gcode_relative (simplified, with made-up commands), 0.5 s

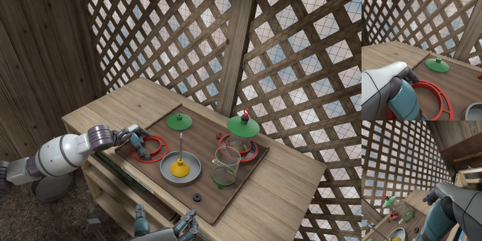R 604 -46 225, 33 82 -47, 93 -38 0, 119, tips 21 -14 152, 30 130 154, 6 130 155. L 605 408 32, 63 -14 -76, -21 -98 0, 74, tips 21 6 153, 22 -123 155, 9 -54 93. Base. Camera 554 -372 823, 19 74 -64, 97 -24 2

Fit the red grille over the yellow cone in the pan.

T2 G91 G1 X-0.1 Y-0.1 Z16.1 A0.0 B0.0 C0.0 S56.3
T2 M100 (thumb) 0.0 -17.8 1.2
T2 M100 (index) 0.1 16.9 3.2
T2 M100 (middle) 0.0 0.8 -7.2
